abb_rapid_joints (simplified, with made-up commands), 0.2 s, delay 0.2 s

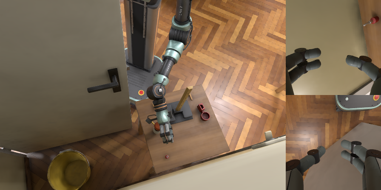R joints -16 0 109 0 -94 -90, 329 -237 48, 0 0 -100, 0 100 0, 29, tips 0 -24 146, 12 22 147, -12 22 147. L joints -4 8 91 -57 -44 49, 557 433 166, 71 62 -33, -50 11 -86, 42, tips 0 30 129, 12 -29 130, -12 -29 130. Torso joints 780. Base. Camera 769 366 1141, -35 -13 -93, -40 92 2
T_ROB_R: MoveAbsJ [-15.9,-0.1,109.5,-0.1,-93.6,-90.0], v10, fine, tool0;
T_ROB_R: g_MoveTo 29.4;
T_ROB_R: Set_thumb [0.0,-24.1,145.5];
T_ROB_R: Set_index [11.5,22.4,146.7];
T_ROB_R: Set_middle [-11.5,22.4,146.7];
T_ROB_L: MoveAbsJ [-4.2,8.2,91.2,-56.8,-43.8,48.9], v10, fine, tool0;
T_ROB_L: g_MoveTo 42.3;
T_ROB_L: Set_thumb [0.0,30.3,129.4];
T_ROB_L: Set_index [11.5,-28.9,130.5];
T_ROB_L: Set_middle [-11.5,-29.4,130.5];
Set_torso [780.4];
Set_base [0.0,0.0,0.0];

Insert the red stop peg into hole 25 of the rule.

T_ROB_R: Set_thumb [0.0,-23.9,145.7];
T_ROB_R: Set_index [11.5,22.8,146.8];
T_ROB_R: Set_middle [-11.5,22.8,146.8];
T_ROB_L: MoveAbsJ [1.6,8.5,85.7,-49.0,-48.9,63.9], v200, fine, tool0;
T_ROB_L: g_MoveTo 42.6;
T_ROB_L: Set_thumb [0.0,30.7,129.1];
T_ROB_L: Set_index [11.5,-28.2,130.9];
T_ROB_L: Set_middle [-11.5,-29.6,130.3];
Set_base [0.0,0.1,0.0];
